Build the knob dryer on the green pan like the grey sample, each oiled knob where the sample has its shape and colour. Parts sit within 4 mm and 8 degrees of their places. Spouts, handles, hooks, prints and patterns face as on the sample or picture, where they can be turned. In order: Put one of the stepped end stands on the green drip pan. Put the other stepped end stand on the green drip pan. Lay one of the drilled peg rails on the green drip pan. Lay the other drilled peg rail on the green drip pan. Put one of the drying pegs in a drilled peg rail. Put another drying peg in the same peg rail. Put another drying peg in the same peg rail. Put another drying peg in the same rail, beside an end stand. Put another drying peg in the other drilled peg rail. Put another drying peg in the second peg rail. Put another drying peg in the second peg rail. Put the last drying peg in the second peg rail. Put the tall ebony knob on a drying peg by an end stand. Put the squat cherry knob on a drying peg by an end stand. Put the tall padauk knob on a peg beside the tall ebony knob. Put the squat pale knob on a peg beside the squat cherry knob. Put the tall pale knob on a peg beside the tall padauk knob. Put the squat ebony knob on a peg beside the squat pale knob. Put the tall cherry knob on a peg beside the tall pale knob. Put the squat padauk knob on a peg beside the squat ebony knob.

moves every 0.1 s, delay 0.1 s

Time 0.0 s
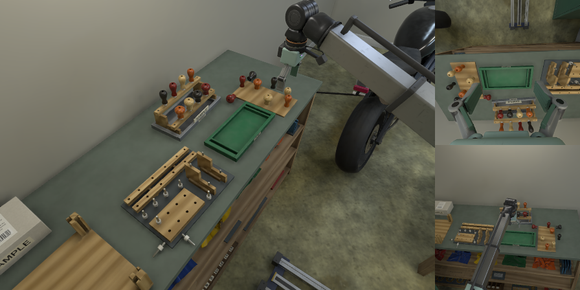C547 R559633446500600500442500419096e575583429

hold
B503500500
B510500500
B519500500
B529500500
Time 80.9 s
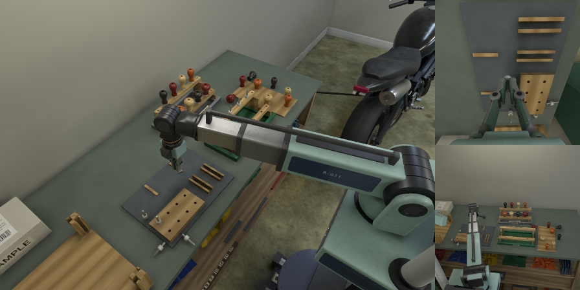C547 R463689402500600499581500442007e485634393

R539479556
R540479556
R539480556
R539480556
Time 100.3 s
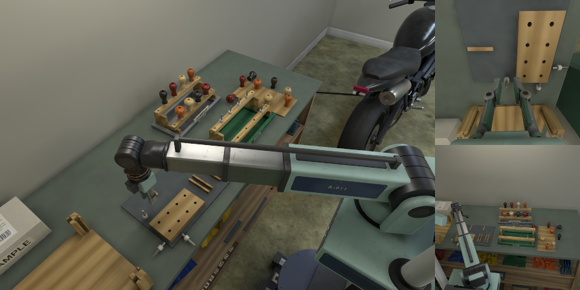C547 R439690366500600501581500442024e465633364

R487515485
R494510493499500500500
hold
R499502499
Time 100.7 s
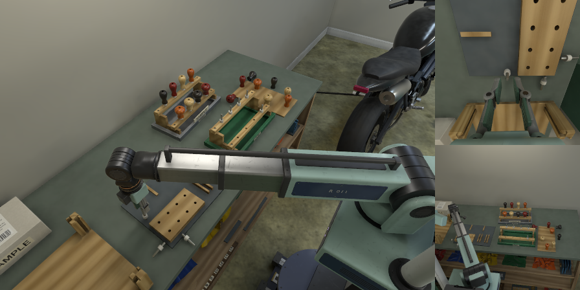C547 R435694361500600501581500442024e460638359

hold
hold
R500508500
R500515500
R500522500
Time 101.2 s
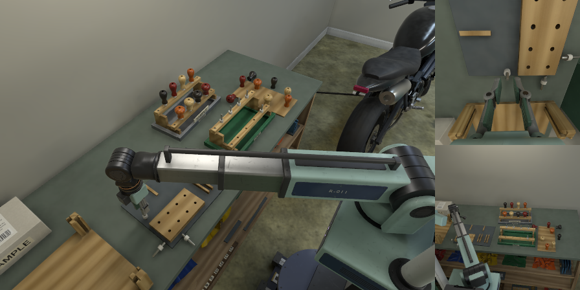C547 R435695361500600500581500442024e460638359

R500523500
R500520500
R500515500
R500510500
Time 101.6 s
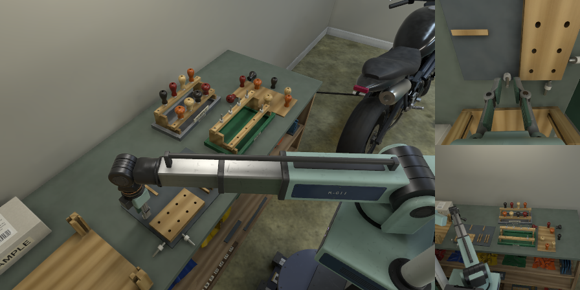C547 R435702361500600500581500442024e459644359

hold
hold
R500500500500500501476
hold
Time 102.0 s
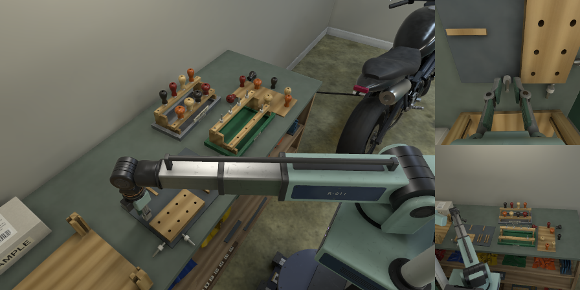C547 R435704361500600500581500442024e459646359

hold
R500500500500500500500
hold
hold
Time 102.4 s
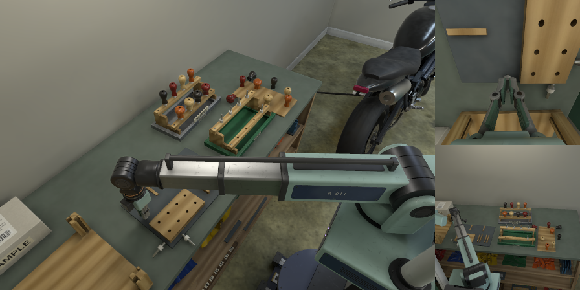C547 R435704361500600500581500442007e460646359

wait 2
R501489502
R504477505
R514467516
R526464528
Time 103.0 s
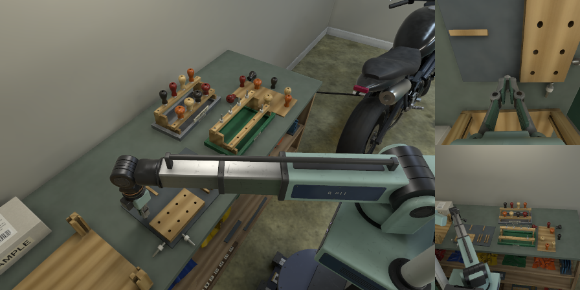C547 R435701361500600500581500442007e460644359

R537468540
R544474547
R547481551
R549487553
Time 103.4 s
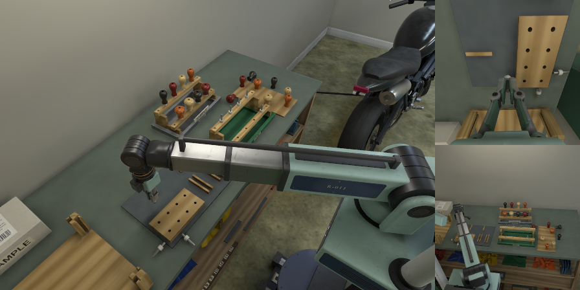C547 R445691372500600500581500442007e470635369

R550490554
R550491554
R550492554
R550492554
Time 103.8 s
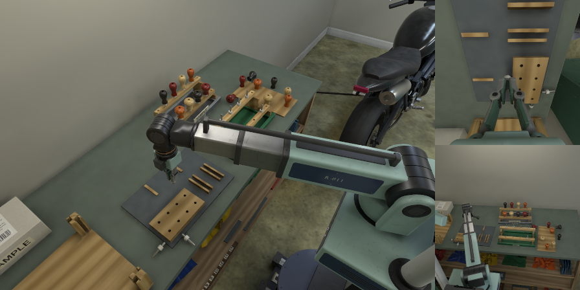C547 R460687389500600500581500442007e485632383

R551493555
R551492555
R551492555
R550492554
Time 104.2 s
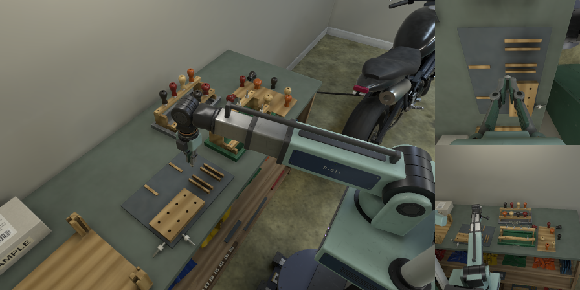C547 R478684408500600500581500442007e503629400

R550492554
R550492554
R550492554
R551492554
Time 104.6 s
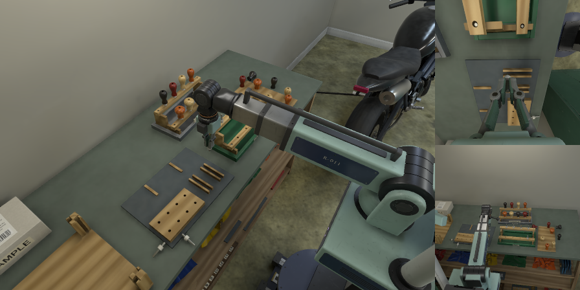C547 R494682426499600500581500442007e517627414

R551492555
R551492555
R550492555
R550493554
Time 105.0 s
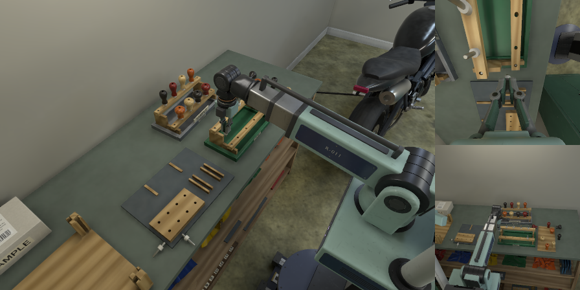C547 R508680441499600500581500442007e527625425

R550494554
R550496554
R550502554
R547509551
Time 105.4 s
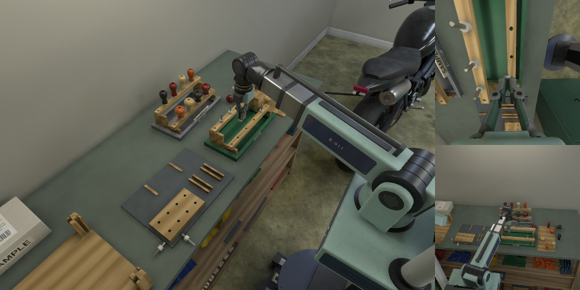C547 R524678458499600500581500442007e540624439

R538519542
R528525530
R516525517
R508521508
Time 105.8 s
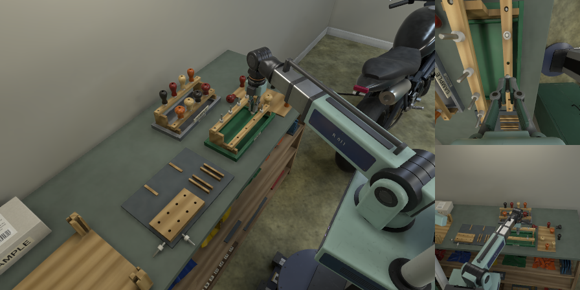C547 R537682472499600500581500442007e551627451

R503513503
hold
hold
R500501500
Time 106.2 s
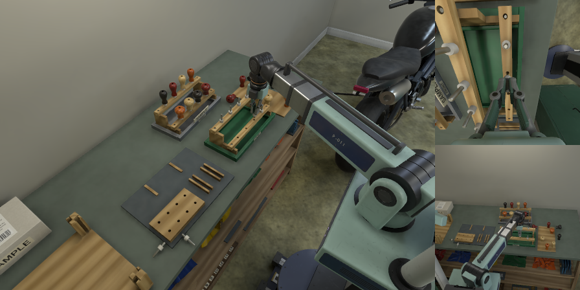C547 R539687474500600500581500442007e552632453

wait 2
R500501500
R500503500
R500505500499500500500
R500506500
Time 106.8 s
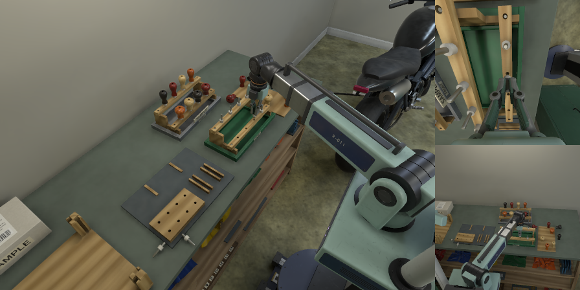C547 R539688474500600500581500442007e552632453

R500507501
R500507501
R500507500
R500507500
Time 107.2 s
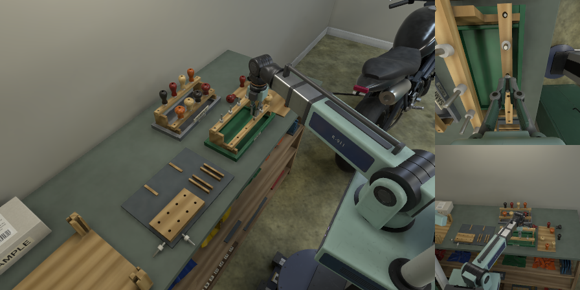C547 R539690474500600499581500442007e552634453

R500507500
R500507500
R500507500
R500507500
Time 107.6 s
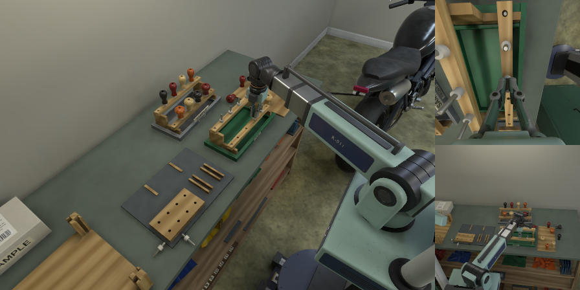C547 R539692474500600499581500442007e552636453

R500506500
hold
hold
R500500500
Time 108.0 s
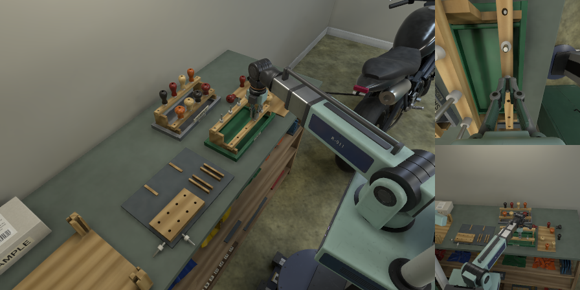C547 R539694474500600499581500442007e552637453

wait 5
R499500499500500500517
R500500500
hold
hold
hold
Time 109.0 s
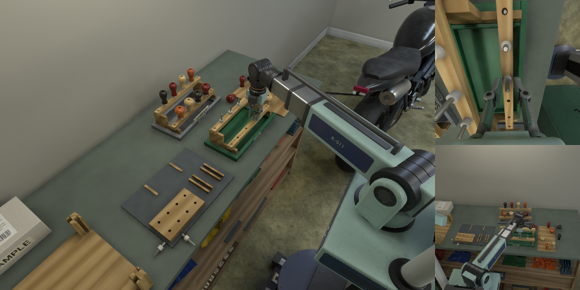C547 R539694474500600499581500442024e552637453

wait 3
R500489500500501500500
R499477498500503500500
R495463490500508501500
R490455479499513501500
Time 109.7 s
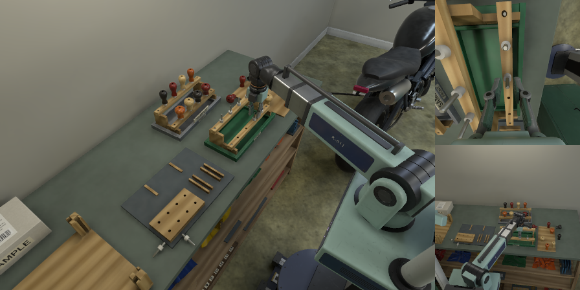C547 R539688474500600499580500439024e552633453

R483460464499517501500
R477472450499519501500
R473487441498520502500
R471498436498521502500
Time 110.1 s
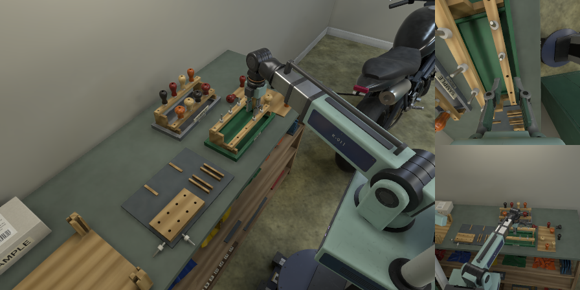C547 R533678463498600499569500427024e549625445

R471507435498521502500
R470511435498521502500
R470513435499521502500
R470514435499521502500
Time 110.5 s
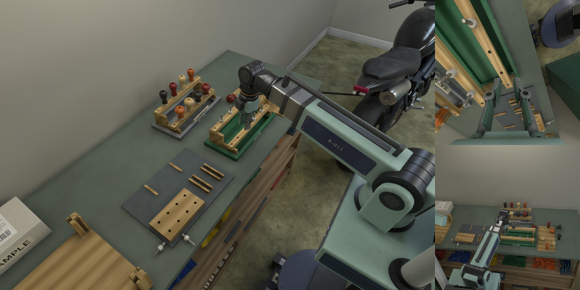C547 R524680442496600498550500414024e544626428

R470514435499520502500
R470514435499520502500
R470514435499520502500
R471514435499521503500
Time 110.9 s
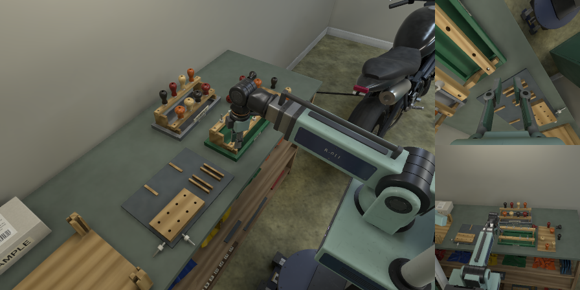C547 R514685422494600499530501405024e538629410

R471514435499521503500
R471514436499521503500
R470514436499521503500
R470514436499521502500
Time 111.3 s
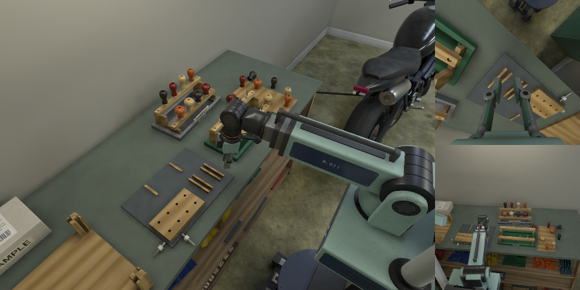C547 R505689401491600500507501400024e533633392

R470514435499520502500
R470514435499520502500
R470514435500520503500
R470514435500521503500
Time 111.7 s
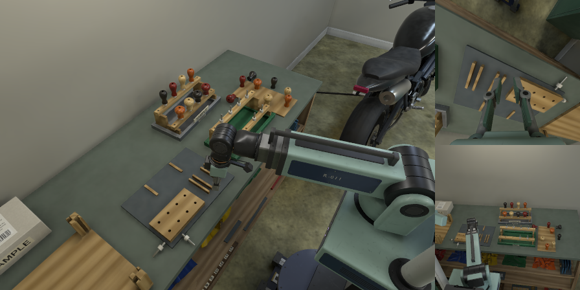C547 R495694381490599502485501401024e526637375

R470514435500521503500
R470515436500521502500
R470515437500520502500
R471515439500520502500
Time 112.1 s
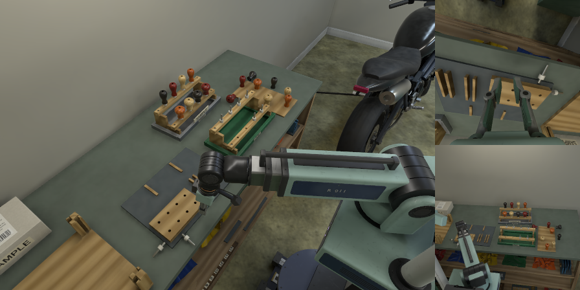C547 R486698361488599506463501407024e519641358

R475515447500517502500
R480514456500514502500
R486512469500511501500
R491510479499508501500
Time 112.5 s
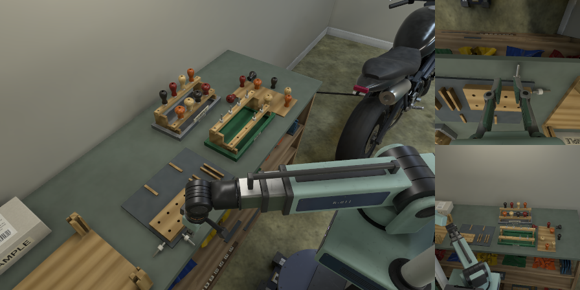C547 R478703344487599509447501415024e511645342

R495507489
R498504495
hold
hold
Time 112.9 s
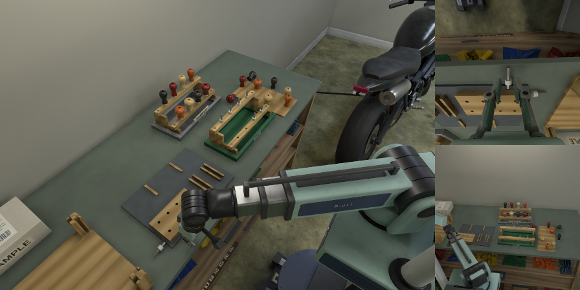C547 R476705340487599509442500418024e508647338

hold
R499506499500503500500
R498513499500506500500
R498518498
R499519499
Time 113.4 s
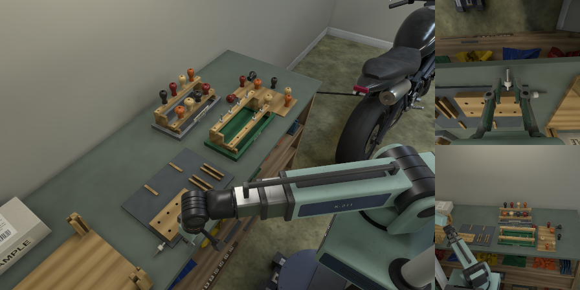C547 R476707340487599509440500420024e508648337

R500517500
R500513500
hold
R500504500
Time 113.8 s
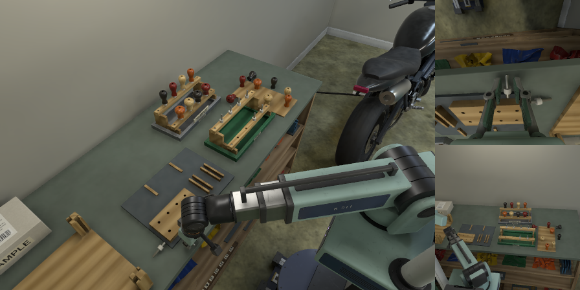C547 R476712340488599509438500422024e508653337

hold
R500501500500500500476
hold
hold
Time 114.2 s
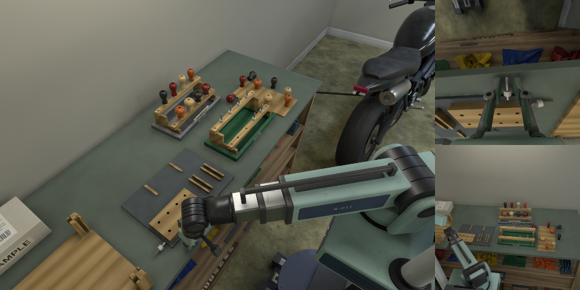C547 R476713340488599510438500422022e508654337

hold
hold
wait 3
R500488500497503501500
R500474501493506502500
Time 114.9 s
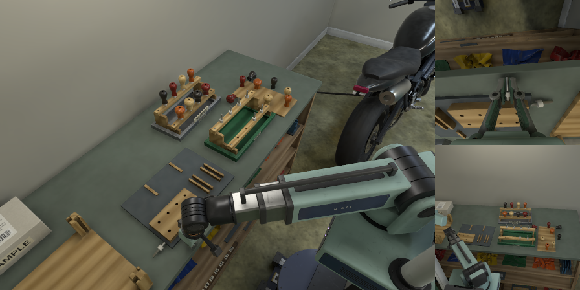C547 R476713340488599509438500422007e508654337

R500456503486512505500
R501443506480517507500
R502436515475520508500
R504436524473522509500
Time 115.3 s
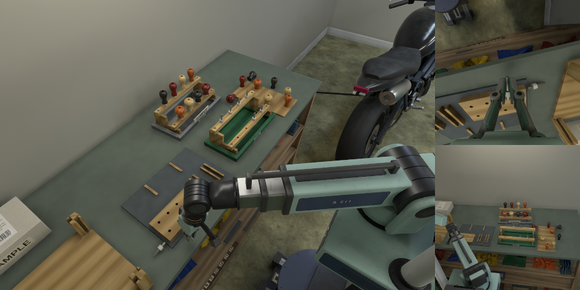C547 R476700341483598496429485432007e510644342

R506444537472523509500
R509455549472523510500
R513470560472524510500
R516483567471524510500
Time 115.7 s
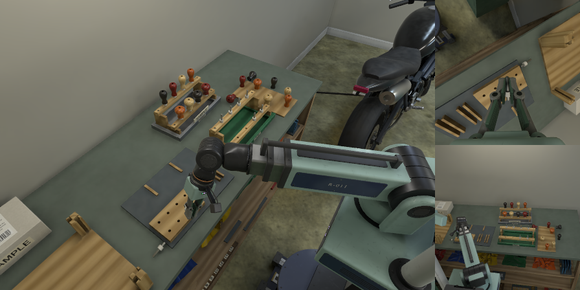C547 R478682353470591473418461459007e518632361

R518493571471524510500
R520499573472524510500
R522502574472524510500
R525503575473523509500
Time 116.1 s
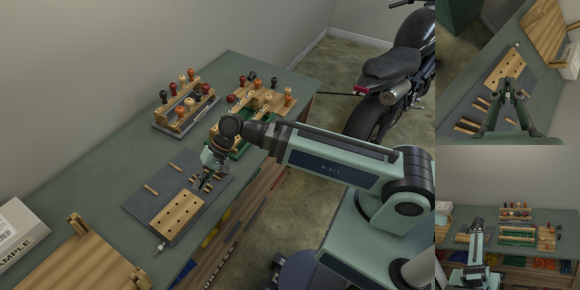C547 R484680375451576457417445496007e532636386

R528503575473523509500
R530503575472523509500
R533503575472524509500
R534503574472524509500
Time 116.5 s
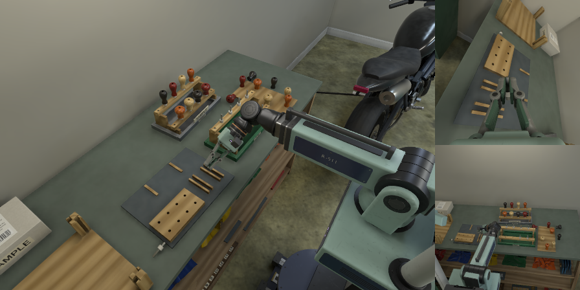C547 R492681398433555451427441534007e547646407

R536503573472524509500
R538504571472524509500
R540504570472523509500
R542504569472523509500
